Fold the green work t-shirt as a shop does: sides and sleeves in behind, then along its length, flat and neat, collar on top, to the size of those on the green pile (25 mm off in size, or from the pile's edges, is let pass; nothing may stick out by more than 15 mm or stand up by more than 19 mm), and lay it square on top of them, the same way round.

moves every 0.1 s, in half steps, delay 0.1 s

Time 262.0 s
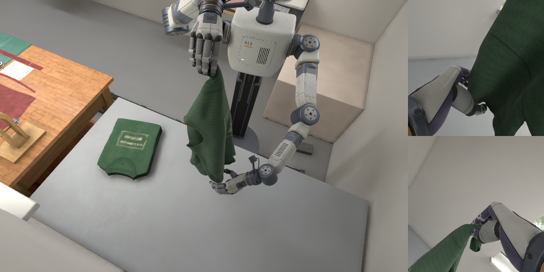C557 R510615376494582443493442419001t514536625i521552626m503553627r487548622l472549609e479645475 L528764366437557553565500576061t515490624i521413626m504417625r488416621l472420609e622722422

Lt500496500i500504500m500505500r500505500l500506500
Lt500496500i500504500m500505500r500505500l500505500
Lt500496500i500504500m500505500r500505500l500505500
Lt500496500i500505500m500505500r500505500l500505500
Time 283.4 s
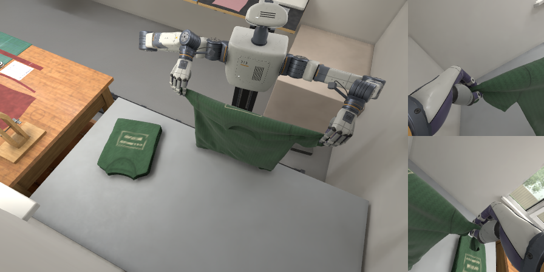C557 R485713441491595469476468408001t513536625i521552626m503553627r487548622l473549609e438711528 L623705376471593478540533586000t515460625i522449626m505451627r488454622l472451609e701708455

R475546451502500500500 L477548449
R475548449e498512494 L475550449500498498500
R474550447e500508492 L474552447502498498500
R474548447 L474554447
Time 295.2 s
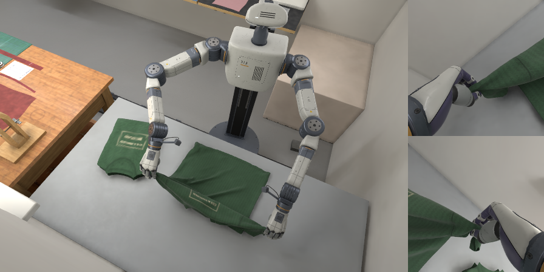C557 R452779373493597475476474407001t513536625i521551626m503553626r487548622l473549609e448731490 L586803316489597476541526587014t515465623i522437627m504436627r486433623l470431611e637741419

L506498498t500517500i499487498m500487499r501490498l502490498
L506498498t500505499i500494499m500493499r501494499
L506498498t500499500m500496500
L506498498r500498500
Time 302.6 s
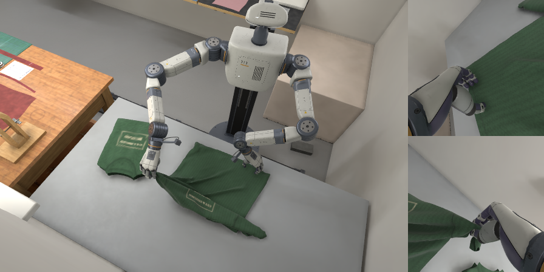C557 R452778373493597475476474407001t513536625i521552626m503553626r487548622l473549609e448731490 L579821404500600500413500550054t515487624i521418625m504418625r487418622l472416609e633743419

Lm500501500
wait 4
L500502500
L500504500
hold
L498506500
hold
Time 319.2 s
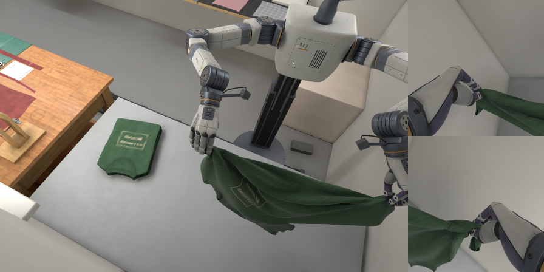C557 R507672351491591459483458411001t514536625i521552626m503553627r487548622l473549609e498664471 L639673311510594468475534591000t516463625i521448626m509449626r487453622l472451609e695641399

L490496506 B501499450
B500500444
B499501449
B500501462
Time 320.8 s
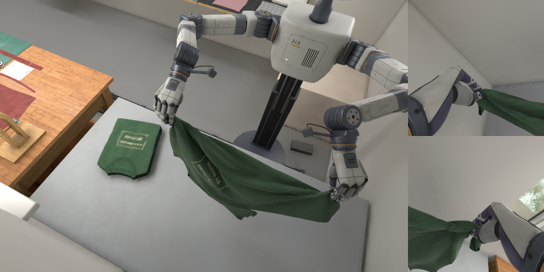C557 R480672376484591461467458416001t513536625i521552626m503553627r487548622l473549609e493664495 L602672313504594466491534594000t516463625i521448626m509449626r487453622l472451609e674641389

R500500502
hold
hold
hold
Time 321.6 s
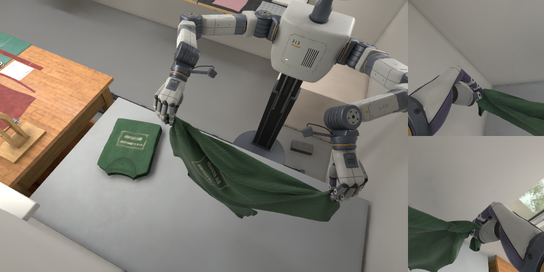C557 R480672377484591461467458416001t513536625i521552626m503553627r487548622l473549609e493664495 L602672314504594466491534594000t516463625i521448626m509449626r487453622l472451609e673641389

hold
hold
hold
hold
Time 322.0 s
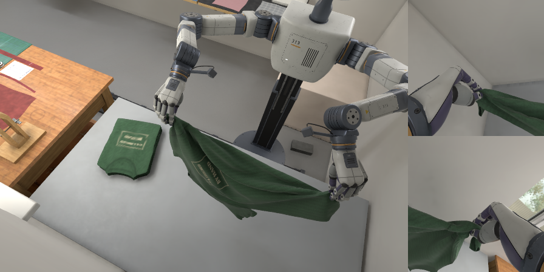C557 R480672377484591461467458416001t513536625i521552626m503553627r487548622l473549609e493664495 L602672314504594466491534594000t516463625i521448626m509449626r487453622l472451609e673641389

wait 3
R500500486 L502502488498500500500
R499502470498500500500 L501504474496500500500
R501506456 L503506460494502500500
R501510448496498502500 L503508452492502500500
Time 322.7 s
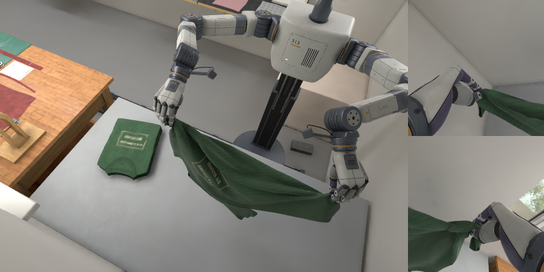C557 R479673373484590460467457416001t513536625i521552626m503553627r487548622l473549609e495664491 L602673310504593464492536593000t516463625i521448626m509449626r487453622l472451609e672643388

R498510444496498502500 L505510450492502500500
R498512442494500502500 L503514448492502498500
R498514440494500502500 L503514448490502500500
R500518438 L503518448490504500500
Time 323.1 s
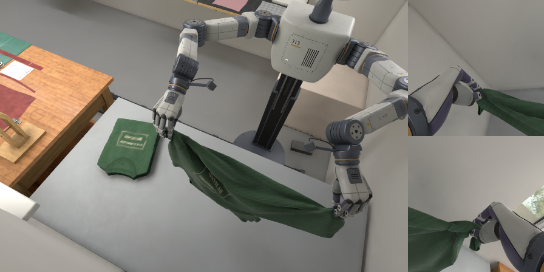C557 R479675361484589458468455417001t513536625i521552626m502553627r487548622l473549609e499665480 L602675300504591460493540591000t516463625i521448626m509449626r487453622l472451609e669647387

R498522440496498502500 L507522448490504500500
R500524442496498502500 L507526450492502500500e480518497
R499526448494500502500 L505526456492502500500
R501524454 L503524462492502500500
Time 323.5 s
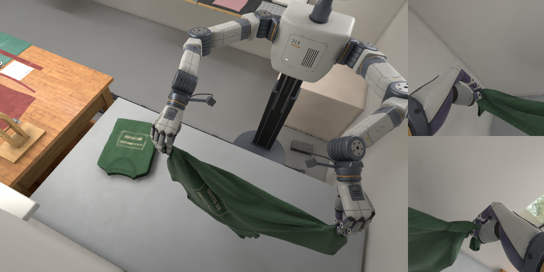C557 R479680349483588455470452417001t513536625i521552626m502553627r487548622l473549609e506667469 L603680289503589454495546589000t516463625i521448626m509449626r487453622l472451609e665651386

R497526464496500500500 L505524470492502500500
R499520472 L503520476494502500500
R500512484498500502500 L504512486496500500500
R502502494498500502500
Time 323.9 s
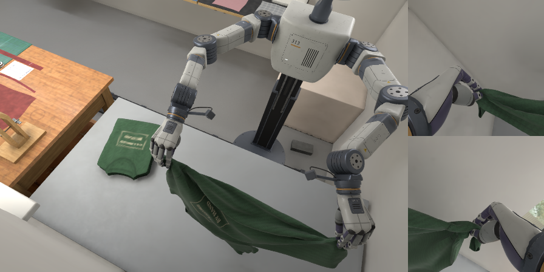C557 R479685341483587453470451418001t513536625i521552626m502553627r487548622l473549609e510669463 L604684282502587451496549587000t516463625i521448626m509449626r487453622l472451609e662655386

hold
hold
hold
hold
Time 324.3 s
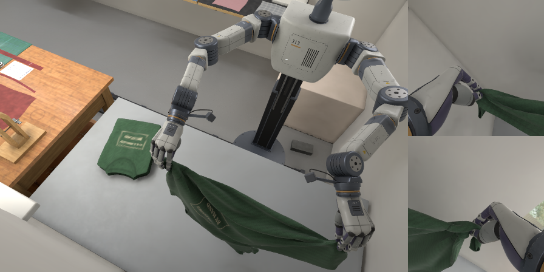C557 R479685341483587453470450419001t513536625i521552626m502553627r487548622l473549609e510670463 L604684283502587450496550587000t516463625i521448626m509449626r487453622l472451609e663655386

hold
R500500498 L502500498
hold
hold
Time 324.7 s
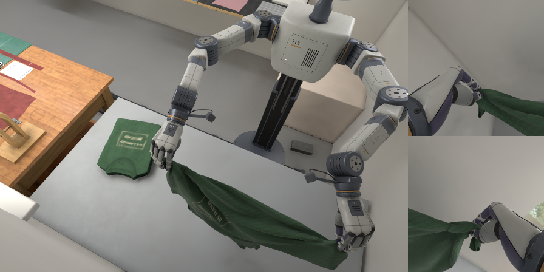C557 R479685341483587453470450419001t513536625i521552626m502553627r487548622l473549609e510670463 L604684282503587450496550587000t516463625i521448626m509449626r487453622l472451609e663655386

hold
hold
R502500500
R504506504 L504508504
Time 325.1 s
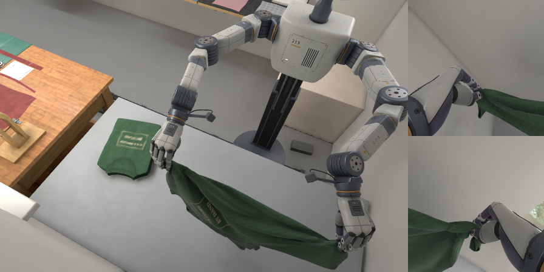C557 R479685341483587453470450419001t513536625i521552626m502553627r487548622l473549609e510670463 L604684282503587450496550587000t516463625i521448626m509449626r487453622l472451609e663655386

R508520510502500498500e488504516 L508522510
R511532518e479504525 L512534516
R513536522e475510531 L513538522502500500500
R513536526502498500500e475520533 L513538526
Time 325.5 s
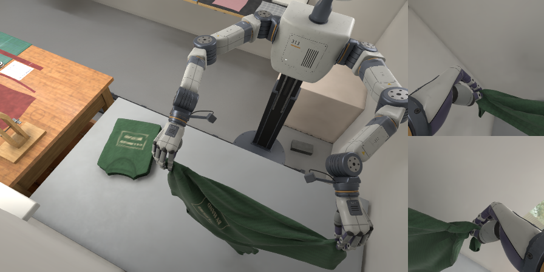C557 R480689343483587454470451418001t513536625i521552626m502553627r487548622l473549609e507671467 L606689284503587450496550587000t516463625i521448626m509449626r487453622l472451609e668656385

R515544530e475526533 L513544530504500500500
R515544534504500498500e475520535 L515544532504500500500
R515544534 L517544534504500500500
R517544536502500498500 L517546536
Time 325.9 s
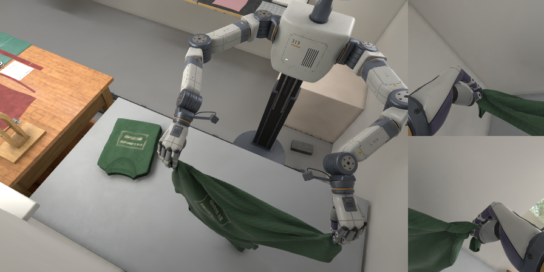C557 R483698349484588455470452417001t513536625i521552626m502553627r487548622l473549609e502675474 L608698290503588452496548588000t516463625i521448626m509449626r487453622l472451609e675659384

R519550539504500498500 L519550539504500500500e534504499
R519554543 L521554541504500500500
R519554543504500498500 L521554543504500500500
R519556543 L519556543504500500500
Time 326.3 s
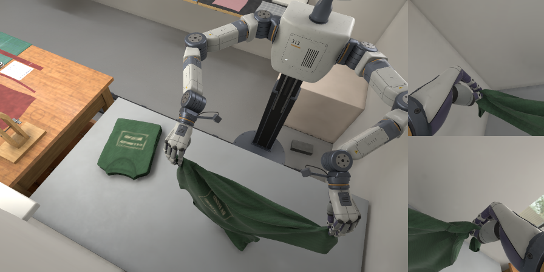C557 R487709357484589457469454417001t513536625i521552626m502553627r487548622l473549609e498681482 L613709298503589454495546589000t516463625i521448626m509449626r487453622l472451609e682660384

R521556545504500498500 L521556543504500500500
R521558547 L523558545504498500500e528516501
R523558549504498498500 L523560549506498500500e528510503
R523558551504498498500 L523558551
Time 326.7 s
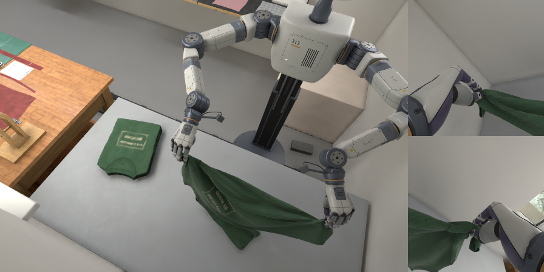C557 R492720367485590459469456416001t513536625i521552626m502553627r487548622l473549609e495686491 L617720308503590456495544590000t516463625i521448626m509449626r487453622l472451609e688664384

R524560553506500498500 L523560551504500500500
R524562553 L525562551506500500500
R525562551504500500500 L525562551
R525562551504500498500 L526562553504500502500e520520503
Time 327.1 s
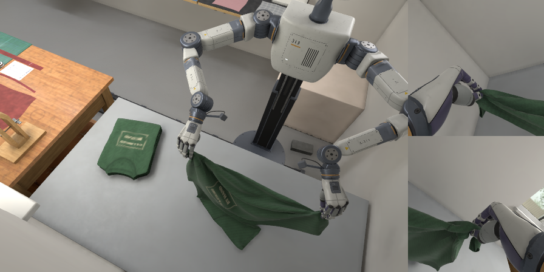C557 R497733378486591461468459414001t513536625i521552626m502553627r487548622l473549609e494692500 L622733318503591459494541591000t516463625i521448626m509449626r487453622l472451609e694669385

R526560553504500498500 L526562553504500502500
R526562555504500498500e497516538 L526562555506500500500
R524562555506500498500 L526562555
R526560555 L528560553504498500500
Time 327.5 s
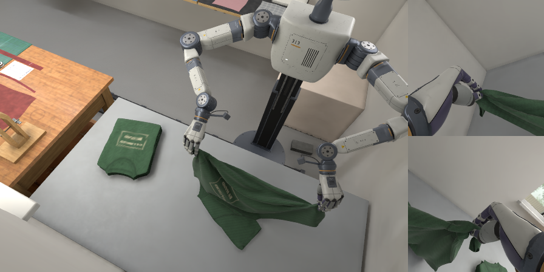C557 R502745388487592464468461413001t513536625i521552626m502553627r487548622l473549609e493696507 L627746330503592462494538592000t516463625i521448626m509449626r487453622l472451609e698673386

R526562555504500498500 L528562553506498500500
R526560555504500498500 L526560553506500500500e510522504
R526560553506500498500 L526560555504500500500
R526558553 L526558553504500500500
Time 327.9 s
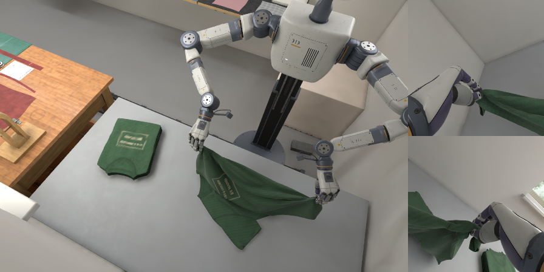C557 R507758400488594467467465412001t513536625i521552626m502553627r487548622l473549609e494701515 L633758341503593464494536593000t516463625i521448626m509449626r487453622l472451609e701679387

R524558553504500498500e505512530 L526558553506500500500e518542511
R523556551504498498500 L523556551e522546513
R523554551504498500500 L525556551504498500500e514542512
R525554551504500500500 L523554549504500500500e508536510
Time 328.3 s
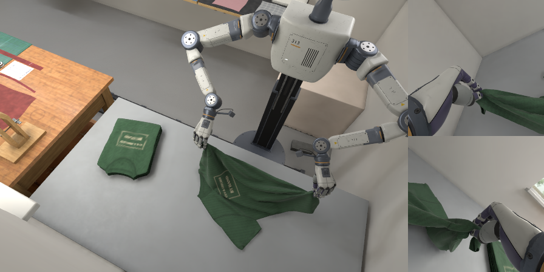C557 R512770411489595469468467411001t513536625i521552626m502553627r487548622l473549609e495704521 L638770352503594467493533594000t516463625i521448626m509449626r487453622l472451609e704687389

R523552549504500498500 L523552547504500500500e506528508
R521550547504500498500 L523550547504500502500e504526508
R521550545504500498500 L521548547e506530510
R519546543 L521546543504500500500e512538516
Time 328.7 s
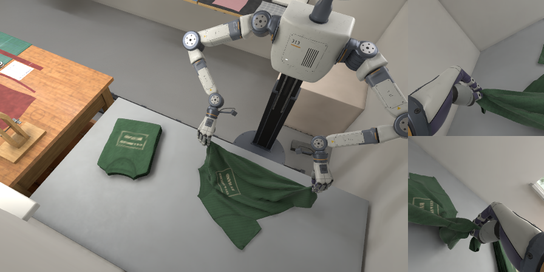C557 R517780421490595472467470410001t513536625i521552626m502553627r487548622l473549609e497707525 L643781362502595470493530595000t516463625i521449626m509449626r487453622l472451609e705693391

R519544543504500500500 L521544541e515540518
R519542541504500500500 L521542539504498500500
R519540539 L519540539
R515536536502500498500 L515536536502500500500
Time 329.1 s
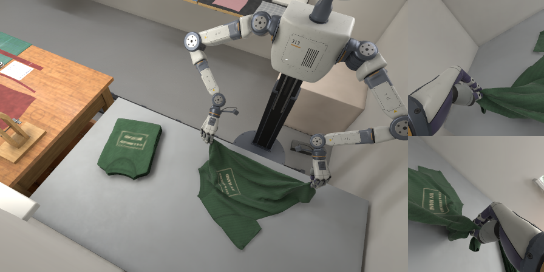C557 R521789430490596474467472410001t513536625i521552626m502553627r487548622l473549609e498710529 L647790370503596472492528596000t516463625i521449626m509449626r487453622l472451609e708701394

R515534534 L515534534502500500500
R513532532502500500500 L515532532502500500500
R515530530504500500500 L515530530504500500500e510524516
R511520522 L511520522e512522516
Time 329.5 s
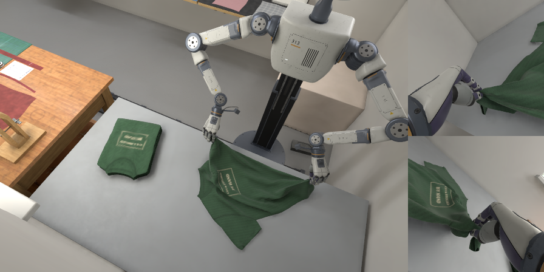C557 R524796436491596475467473409001t513536625i521552626m502553627r487548622l473549609e500713532 L650797377503596473492527596000t516463625i521449626m509449626r487453622l472451609e708705396

L506510510
R502502502
hold
hold
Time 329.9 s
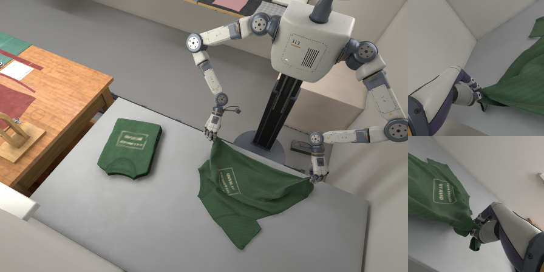C557 R525798438491597476467474409001t513536625i521552626m502553627r487548622l473549609e500713532 L651799379503597474492526596000t516463625i521449626m509449626r487453622l472451609e709707397

hold
hold
L498500502
hold
hold
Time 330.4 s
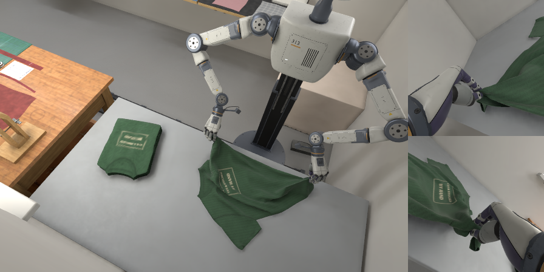C557 R525798438491597476467474409001t513536625i521552626m502553627r487548622l473549609e500713532 L651799379503597474492526596000t516463625i521449626m509449626r487453622l472451609e709707397

hold
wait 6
R498514502504500498500t507540479i497477489m502487493r500501500l499501500
R496526506508500498500t504521490i499493496m502501497r499512501l497508502
R496538506510500496500t502492499i500517500m501515499r499524502l498526502
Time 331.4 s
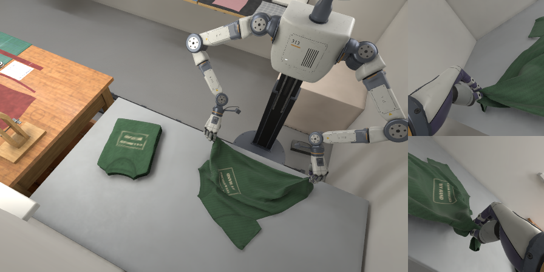C557 R525800439492597478467476409001t513536625i522552626m501553626r487548622l472550609e501714531 L651799379503597474492526596000t516463625i521449626m509449626r487453622l472451609e709707397

R496542506512500496500t502476500i499527499m502526499r500529501l500529501
R496540506512500496500t502471501i499524499m502522500r501519499e501506482
R496532506510500498500t500480501i499518499m501516500l501512498
R496520504t500493500i500507500m501506500r501506498l502506498
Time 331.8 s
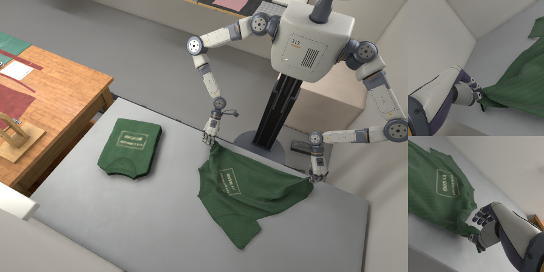C557 R524808440495599485466484407048t515514624i521577625m504578625r487577623l471579611e501716528 L651799379503597474492526596000t516463625i521449626m509449626r487453622l472451609e709707397

R498508504t499500500i500502500
R498500504t500501500
R496500504r500501500l500501500
R496500504
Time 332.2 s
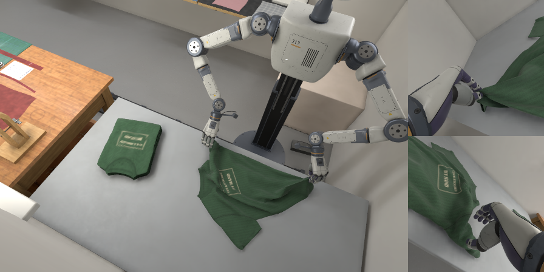C557 R524810441495599487466486407055t515512624i521581625m504581625r488582622l473583609e501716529 L651799379503597474492526596000t516463625i521449626m509449626r487453622l472451609e709707397

R496500504
R498502504
R498502504
R498502504
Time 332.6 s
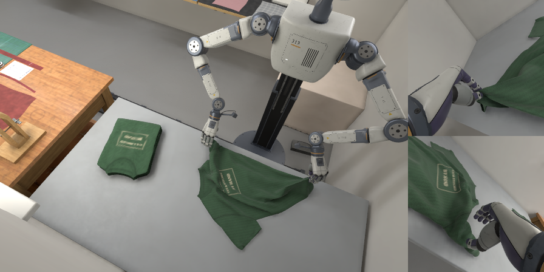C557 R523810442495599487466486407054t515512624i521581625m504581625r488582622l472584609e501716529 L651799379503597474492526596000t516463625i521449626m509449626r487453622l472451609e709707397

hold
R498500502
hold
hold
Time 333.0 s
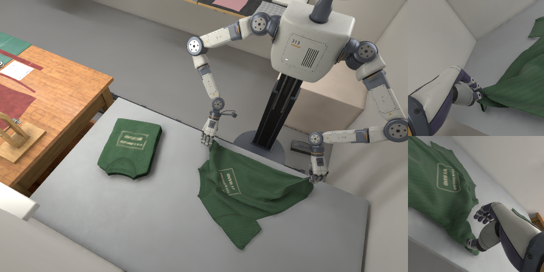C557 R523810442495599487466486407054t515512624i521581625m504581625r488582622l472584609e501715530 L651799379503597474492526596000t516463625i521449626m509449626r487453622l472451609e709707397

hold
R500482500502498498500
R498464498502496498500
R496448494502494500500
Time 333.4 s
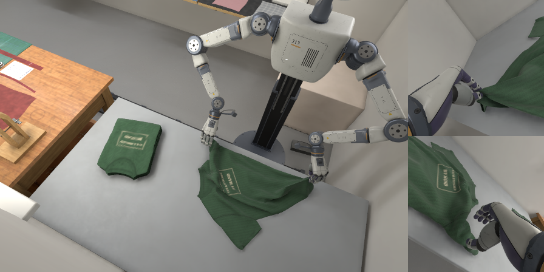C557 R523807442496599487467487407054t515512624i521581625m504581625r488582622l472584609e500713530 L651799379503597474492526596000t516463625i521449626m509449626r487453622l472451609e709707397

R496444492502492500500
R496438486502492500500
R495436480502490500500
R495432470502490500500e482458489
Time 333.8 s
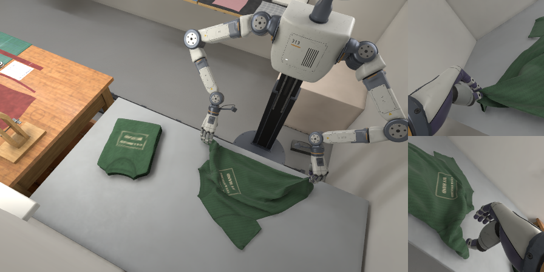C557 R522794440496599488473488405054t515512624i521581625m504581625r488582622l472584609e497705531 L651799379503597474492526596000t516463625i521449626m509449626r487453622l472451609e709707397

R497430464502490500500
R499430454504490500500
R501434450504488498500
R498432440504488498500
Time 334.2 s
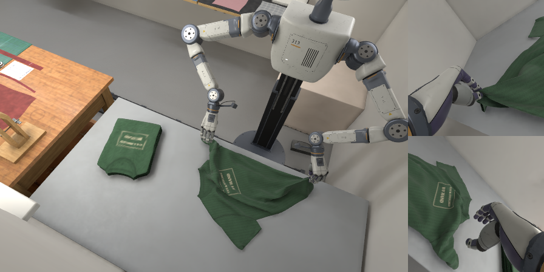C557 R521780431497599490480490403054t515512624i521581625m504581625r488582622l472584609e494698527 L651799379503597474492526596000t516463625i521449626m509449626r487453622l472451609e709707397

R498436434504488500500
R500440428502488500500
R502444424502488500500
R502446420502488500500e496476436
